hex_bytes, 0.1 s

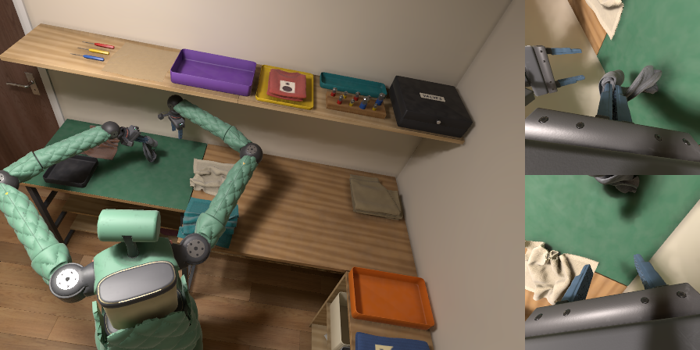R -298 1356 1517, 0 100 0, -59 0 81, 69. L -451 1334 1406, 63 63 45, -62 76 -20, 4. Base. Camera 1547, 11 73 68, 99 -15 0

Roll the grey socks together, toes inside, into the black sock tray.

8008008008008008005E67FE7E47D47F5805727FC6800800800
